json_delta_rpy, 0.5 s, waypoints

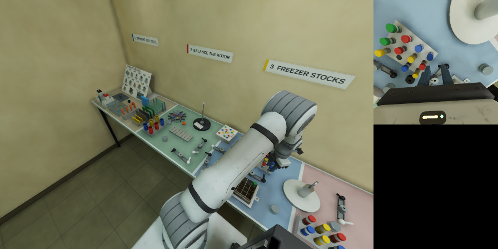R -113 -549 871, 0 1 -100, -72 69 0, 27. Base. Camera -23 86 1581, 48 -57 -67, -76 -64 0

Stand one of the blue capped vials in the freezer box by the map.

{"arm": {"position": {"x": -5.4, "y": -25.5, "z": -4.6}, "rotation": {"roll": -0.4, "pitch": 0.1, "yaw": 0.0}}}
